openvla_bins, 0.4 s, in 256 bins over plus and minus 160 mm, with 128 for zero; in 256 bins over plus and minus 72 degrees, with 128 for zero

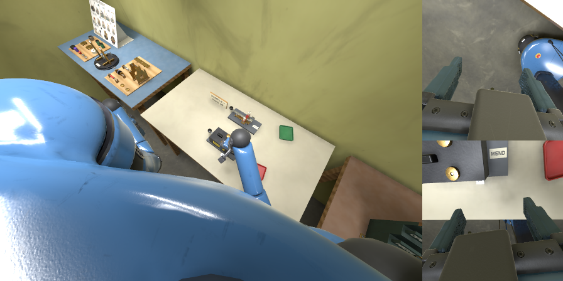R 101 65 740, -4 33 94, 84 53 -15, 94. L -451 -56 839, 0 43 90, 93 34 -16, 94. Base. Camera 855, 0 -43 -90

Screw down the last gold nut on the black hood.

128 129 128 128 128 128 255 128 128 128 128 128 128 255 128 128 128
